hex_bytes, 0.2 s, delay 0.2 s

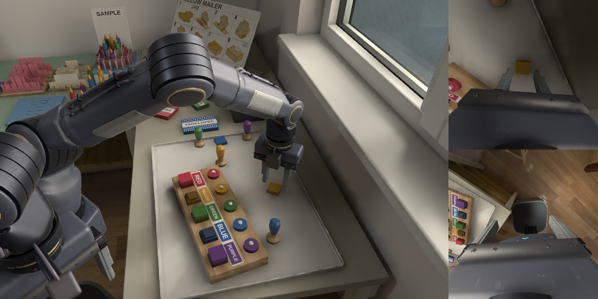R -213 437 224, 0 100 0, -64 0 -77, 110. L 122 644 658, 0 100 0, 89 0 -45, 44. Base. Camera 688, -1 63 77, 100 2 0

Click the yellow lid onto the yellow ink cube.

8008008008008008000007FE7FF8517F08037FFCEE800800800
